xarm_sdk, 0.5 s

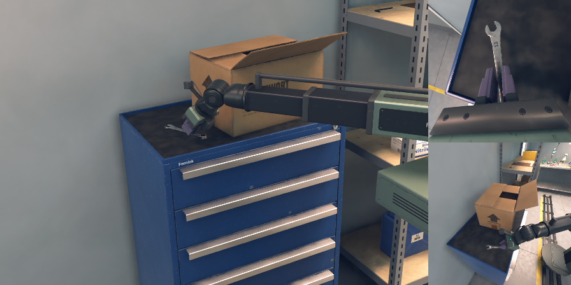R 717 479 62, 61 27 -75, 40 -92 0, 12. Camera -801 1096 730, 83 -38 -40, -44 -90 -5
arm.set_servo_cartesian([716.8, 479.2, 61.6, 180.0, -41.7, 23.8])
arm.set_gripper_position(109)

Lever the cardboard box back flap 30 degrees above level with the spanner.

arm.set_servo_cartesian([716.3, 478.9, 119.8, 180.0, -41.4, 23.8])
arm.set_gripper_position(7)
